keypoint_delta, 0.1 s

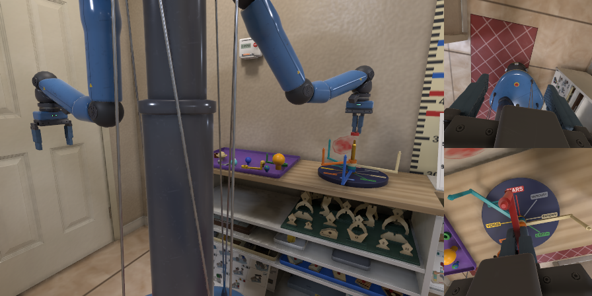R 564 150 1017, 0 100 0, 82 0 -58, 9. L -625 174 896, -3 100 2, 52 0 85, 94. Base. Camera 339, 0 21 98, 100 1 0

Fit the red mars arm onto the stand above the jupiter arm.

R500506499508501495493501505 L500500500500500500500500500 B500500500
